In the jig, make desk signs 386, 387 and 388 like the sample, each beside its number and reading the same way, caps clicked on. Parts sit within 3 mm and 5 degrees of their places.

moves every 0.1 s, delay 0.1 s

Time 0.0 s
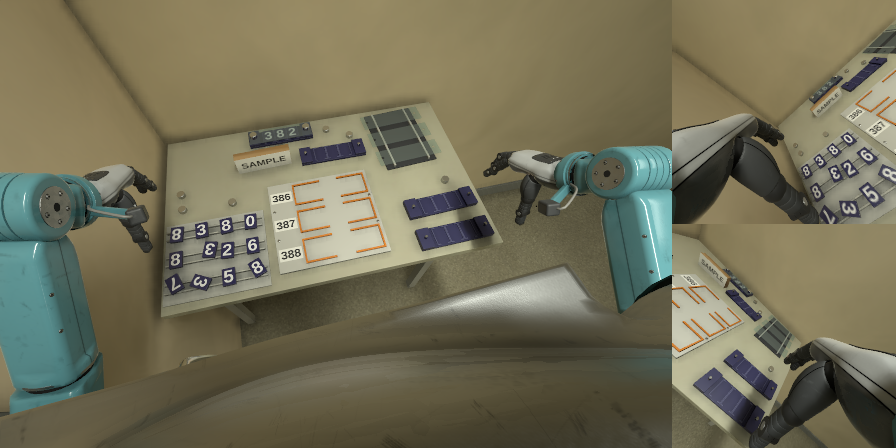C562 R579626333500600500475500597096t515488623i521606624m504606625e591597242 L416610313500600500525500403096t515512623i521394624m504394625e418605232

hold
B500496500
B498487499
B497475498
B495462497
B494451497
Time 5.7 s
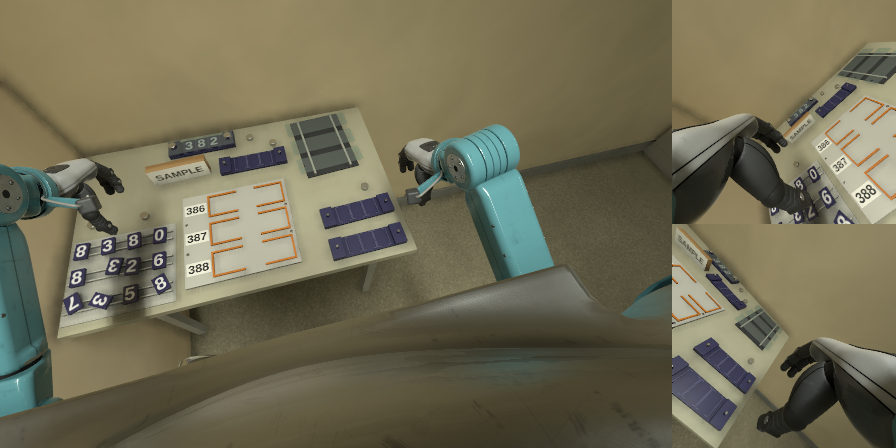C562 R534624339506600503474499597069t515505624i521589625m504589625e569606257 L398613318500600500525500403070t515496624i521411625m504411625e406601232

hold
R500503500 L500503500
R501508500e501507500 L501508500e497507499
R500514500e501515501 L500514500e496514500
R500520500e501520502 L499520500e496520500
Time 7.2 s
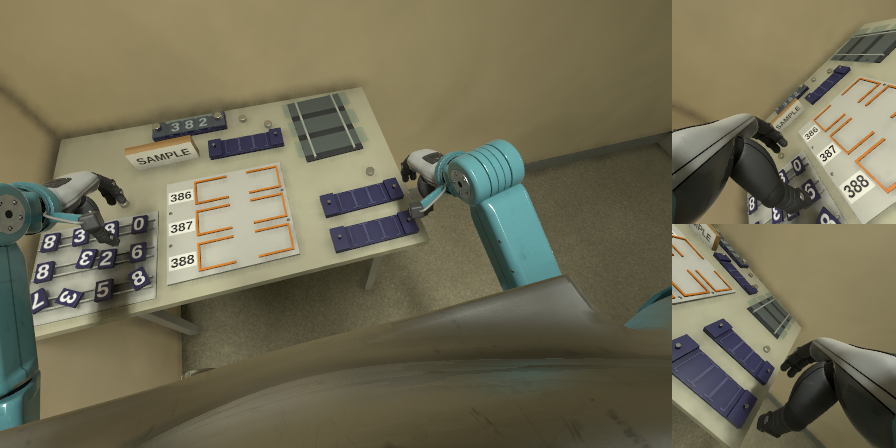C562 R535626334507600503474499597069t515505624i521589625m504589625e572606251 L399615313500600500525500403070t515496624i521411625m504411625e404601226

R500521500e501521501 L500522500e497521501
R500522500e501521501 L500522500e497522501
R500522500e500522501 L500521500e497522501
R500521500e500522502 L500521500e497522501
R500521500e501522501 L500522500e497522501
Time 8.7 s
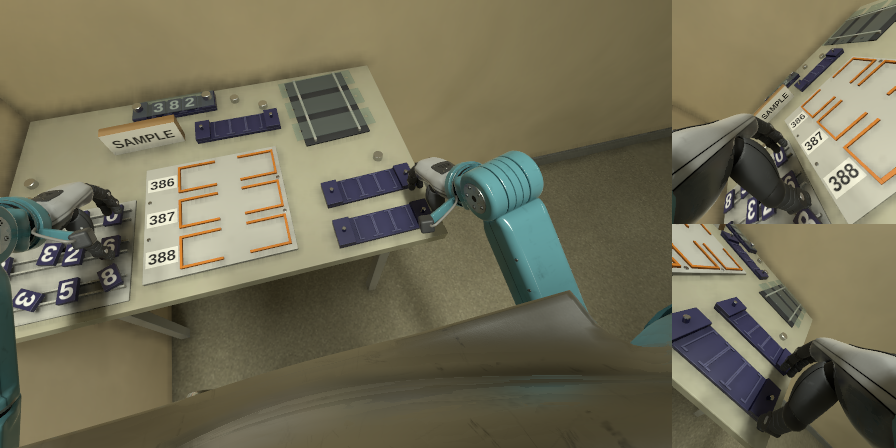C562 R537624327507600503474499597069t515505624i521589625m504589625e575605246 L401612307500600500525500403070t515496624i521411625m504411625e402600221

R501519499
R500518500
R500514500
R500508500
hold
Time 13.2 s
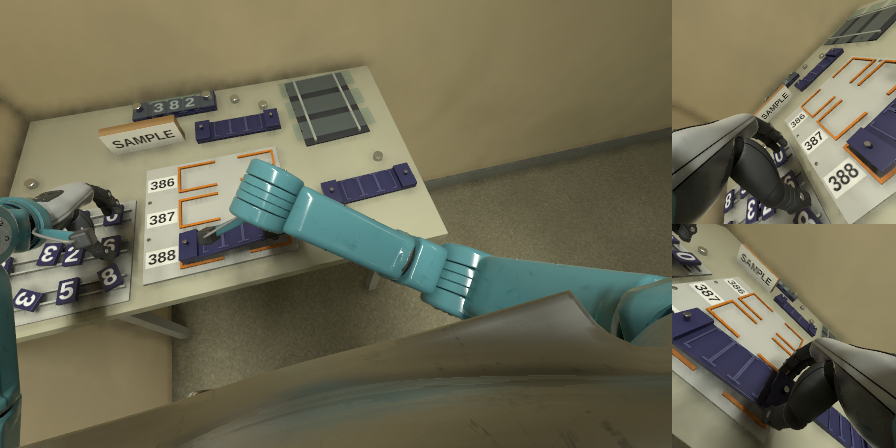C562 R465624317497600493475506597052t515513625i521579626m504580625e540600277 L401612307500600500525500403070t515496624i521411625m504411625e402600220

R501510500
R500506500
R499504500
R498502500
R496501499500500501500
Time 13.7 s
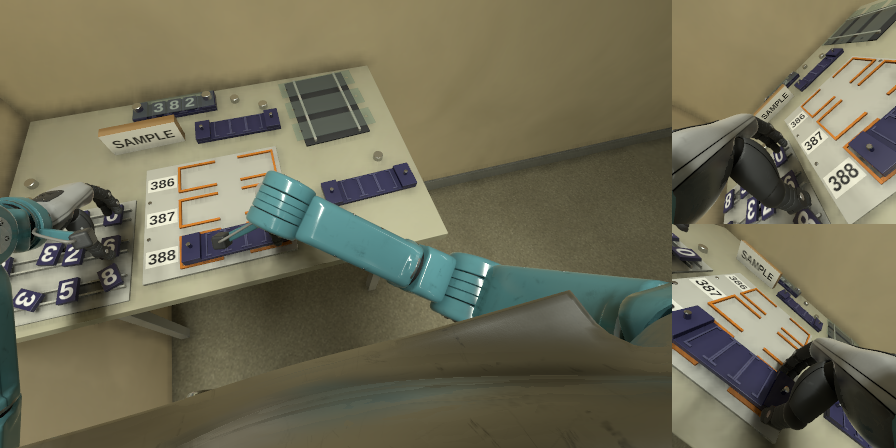C562 R465628317494599492475507597052t515513625i521579626m504580625e541601276 L401612307500600500525500403070t515496624i521411625m504411625e402600220

R498503499499500503500
R501505500499501504500t503531493
R502505502499501503500
R501505503500500502500
R501505502502500501500
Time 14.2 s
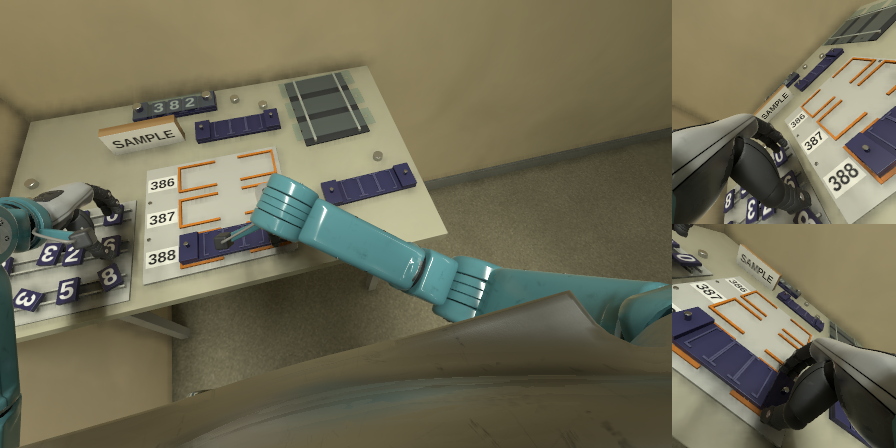C562 R464629318489599492475506597052t515512625i521579626m504578624e542601275 L401612307500600500525500403070t515496624i521411625m504411625e402600221

R502505500504500501500t502533493i500480496m500492500
R502505499503500501500
R502505499502500501500
hold
hold
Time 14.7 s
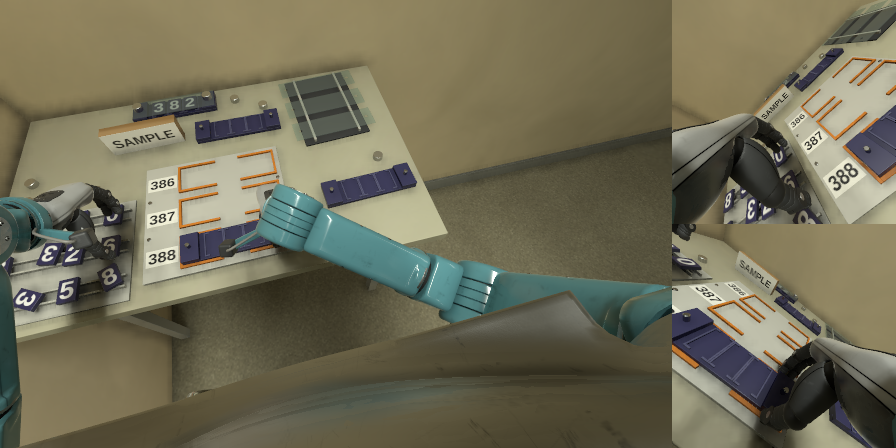C562 R464630318487599498474499597052t515511625i521578626m504578624e545602274 L401612307500600500525500403070t515496624i521411625m504411625e402600221

R501505500499501499500t502525496i499485497m500494500
R501504500t500509499i500495499m500498500
Rt500499500i500501500m500501500
Rt500499500i500501500
Rt500499500i500502500m500502501 L500500500
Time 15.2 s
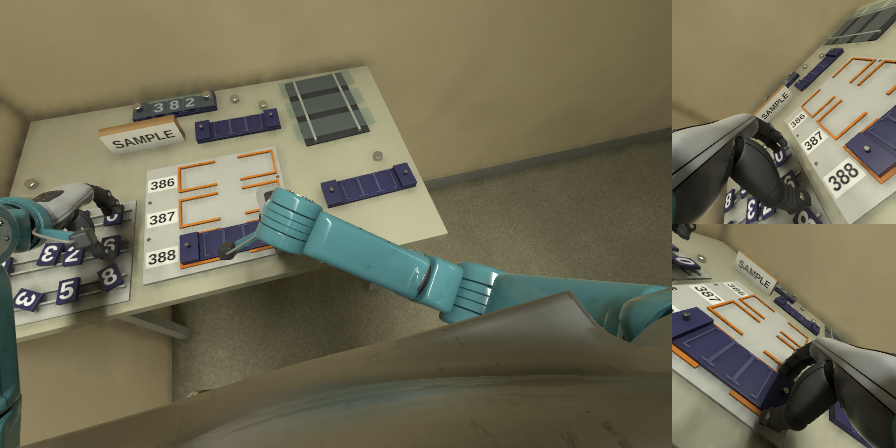C562 R464630318488599498475498597055t515509624i521579625m505579623e544602274 L401612307500600500525500403070t515496624i521411625m504411625e402600221

Rt500499500i500503500m500503501
Rt500496500i500506500m500508501
Rt500495500i500507500m500512502
Rt500497500m499513502
Rt500500499
Rt500502500m499500500
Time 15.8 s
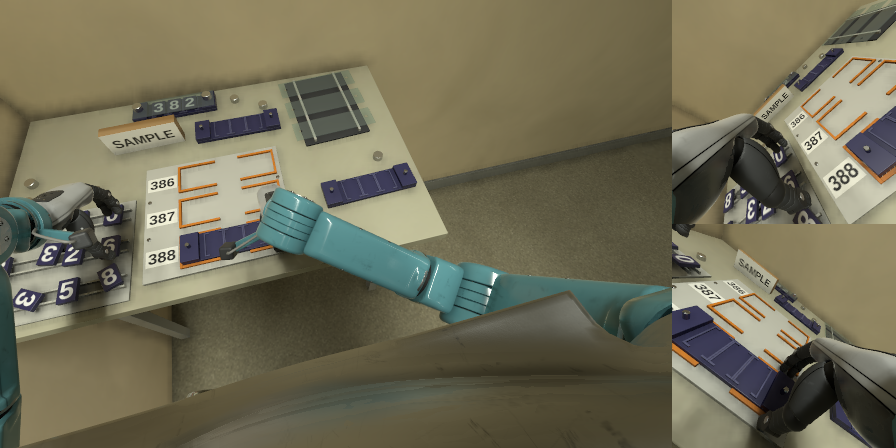C562 R465631318488599498475499597069t515504624i521587625m504590625e544602273 L401612307500600500525500403070t515496624i521411625m504411625e402600220

R500500499m500498500
R500497500m500497500
R500487500m500497500
R503478501
R515479505500500499500
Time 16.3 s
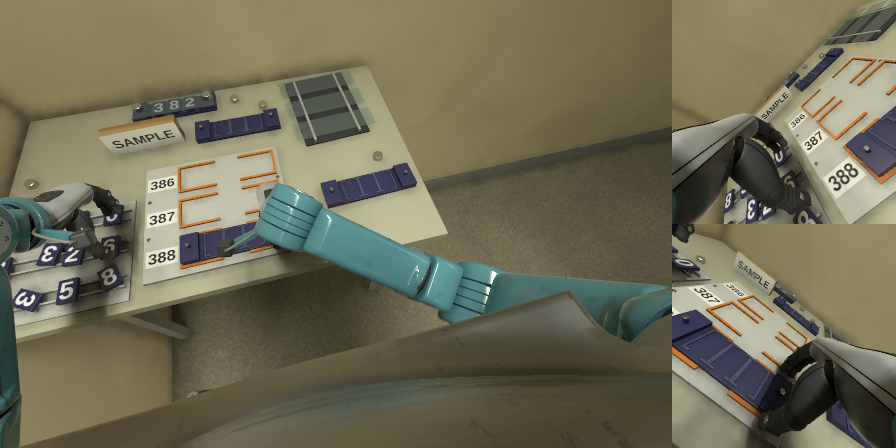C562 R465626318488599498475499597066t515506624i521587625m504588625e544602274 L401612307500600500525500403070t515496624i521411625m504411625e402600220

R530483511e521498511
R544484516500500498500e533497512
R553483519500500497500e540495511
R557484520500500497500
R558486521500500497500
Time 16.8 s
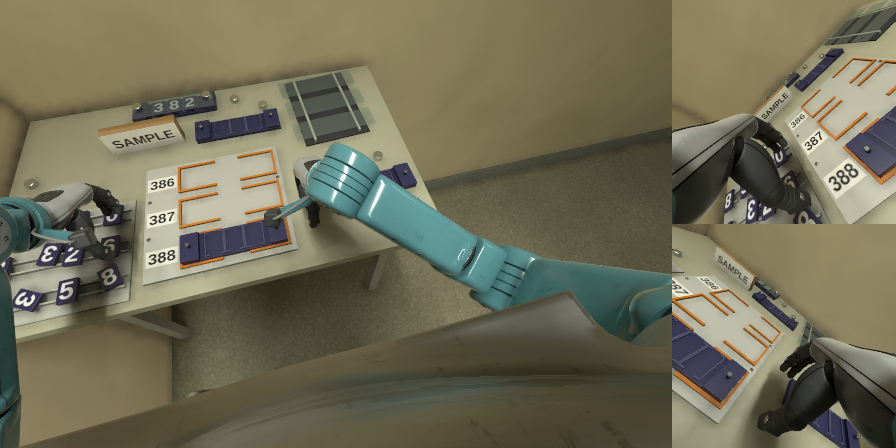C562 R488617326491600498475500597066t515506624i521587625m504587625e561600279 L401612307500600500525500403070t515496624i521411625m504411625e402600220

R558488521501500497500
R558490521501500497500
R557492520500500497500
R557493520500500497500
R558496521500500497500
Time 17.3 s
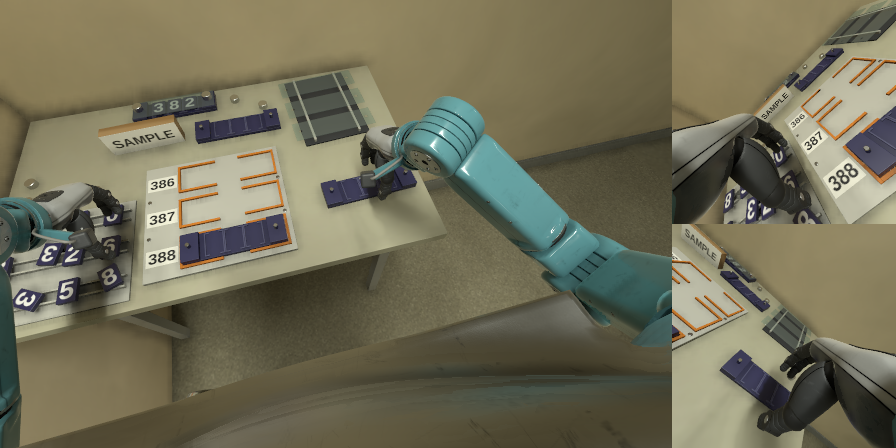C562 R519612337497600499475500597066t515506624i521587625m504587625e584593279 L401613307500600500525500403070t515496624i521411625m504411625e402600220

R556498520501500497500e543478492
R545502516e533481492
R531505511
R515504506500500499500
R505502502
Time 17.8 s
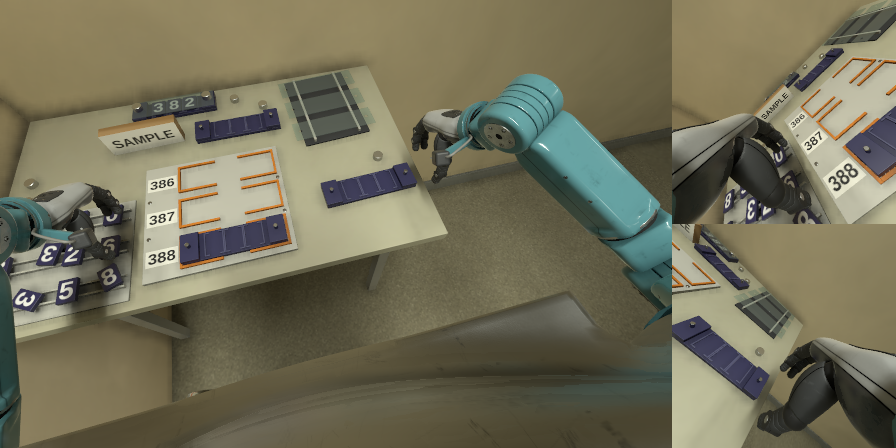C562 R540612344500600500475500597066t515506624i521587625m504587625e599585275 L401612307500600500525500403070t515496624i521411625m504411625e402600220

hold
hold
B501499500
B509495500
B521488500
B531481499
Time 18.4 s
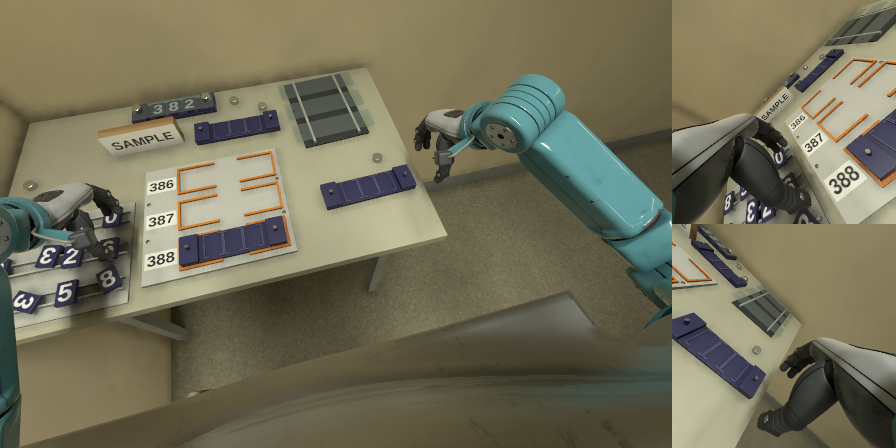C562 R540612344500600500475500597066t515506624i521587625m504587625e600585276 L401612307500600500525500403070t515496624i521411625m504411625e403600221

B533480499
B525485500
hold
hold
hold
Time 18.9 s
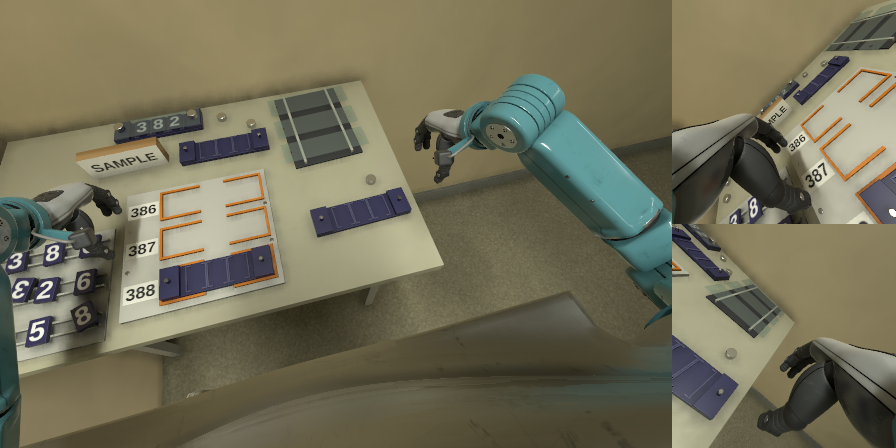C562 R540612344500600500475500597066t515506624i521587625m504587625e599585275 L401612307500600500525500403070t515496624i521411625m504411625e402600221

hold
hold
hold
L500499501t500499500m500501500
L502496511
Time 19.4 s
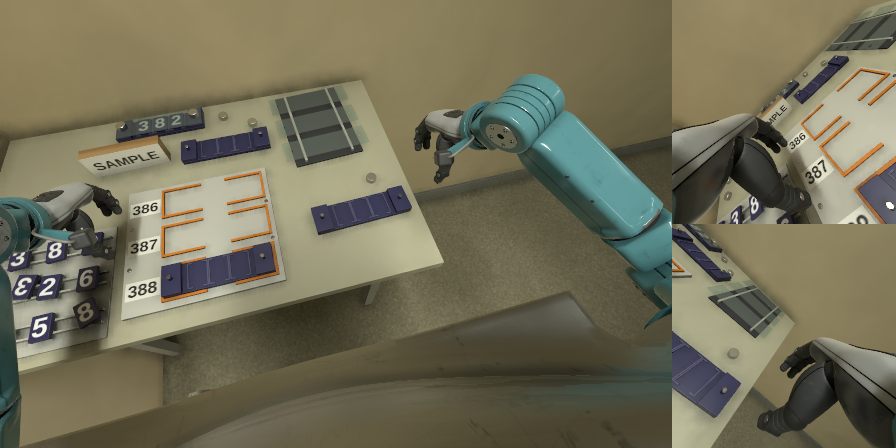C562 R540612344500600500475500597066t515506624i521587625m504587625e599585275 L401612307500600500525500403070t515496624i521411625m504411625e402600221

L505494524500500501500
L507495541
L509499553500500502500
L511503560500500502500
L512505561500500502500
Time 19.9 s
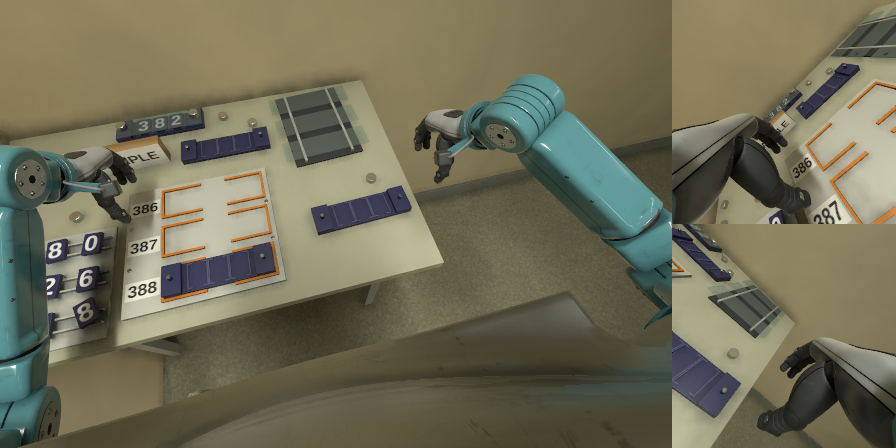C562 R540613344500600500475500597066t515506624i521587625m504587625e599585275 L405611329498600499525500403069t515495624i521411625m504411625e405596242

L511508561501501502500
L511511561501501502500
L512515561501501502500e508472544
L511518558501500503500e505466542
L507519546e510470534
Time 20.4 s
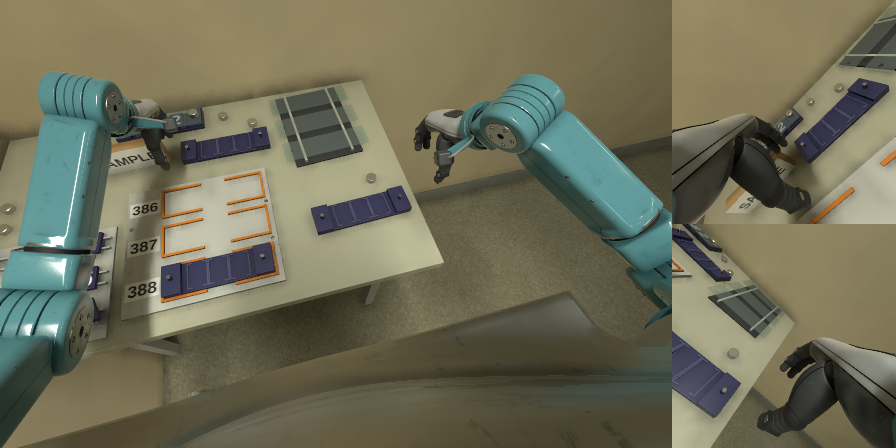C562 R540612344500600500475500597066t515506624i521587625m504587625e599585275 L410618360494600498524500403069t515495624i521411625m504411625e412583267

L505517532
L503514517
L501512506
L500509501
hold
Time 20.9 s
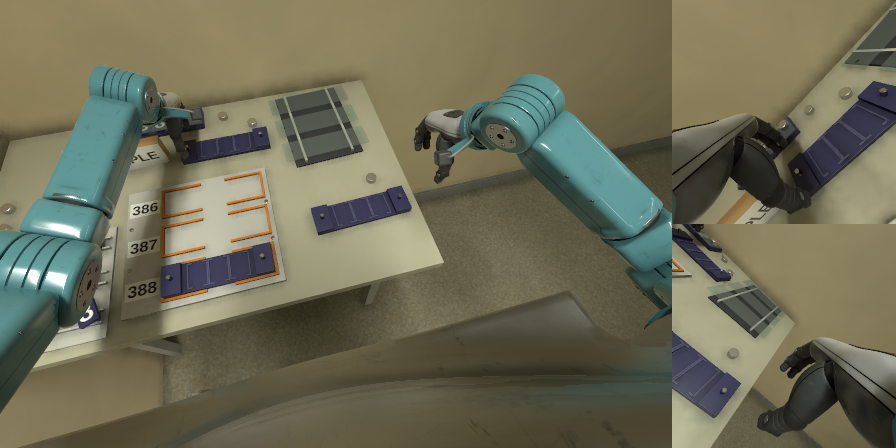C562 R540613344500600500475500597066t515506624i521587625m504587625e599585275 L412625369493600499524501403069t515495624i521411625m504411625e417577274

L500502500
hold
hold
hold
L501506500
